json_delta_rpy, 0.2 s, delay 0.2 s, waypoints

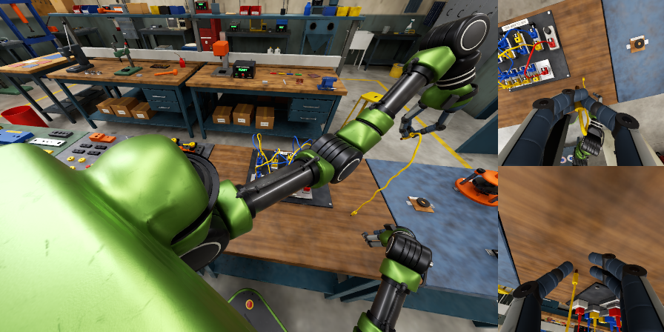R 631 -64 68, 31 31 -90, -91 36 -19, 23, tips 0 -20 145, 12 19 146, -12 20 147. L 747 56 439, 5 5 -100, 35 -94 -3, 0, tips 0 8 144, 12 1 143, -12 -14 147. Base. Head 49 46. Camera 88 61 736, 45 53 -72, 76 -66 0

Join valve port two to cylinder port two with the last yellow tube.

{"right": {"position": {"x": 0.0, "y": -0.1, "z": 0.0}, "thumb": {"thumb_x": 0.0, "thumb_y": -0.4, "thumb_z": 0.1}, "index": {"index_x": 0.0, "index_y": -0.1, "index_z": 0.1}, "middle": {"middle_x": 0.0, "middle_y": 0.1, "middle_z": -0.1}}, "left": {"position": {"x": 0.6, "y": 0.8, "z": -7.8}, "rotation": {"roll": 0.3, "pitch": 0.1, "yaw": -0.3}, "thumb": {"thumb_x": 0.0, "thumb_y": -8.7, "thumb_z": -3.5}, "index": {"index_x": 0.0, "index_y": 3.6, "index_z": -2.1}, "middle": {"middle_x": 0.0, "middle_y": 17.4, "middle_z": -7.8}}, "base": {"forward": 0.0, "left": -0.2, "turn_left": 0.0}, "head": {"pan": -1.0, "tilt": -0.1}}
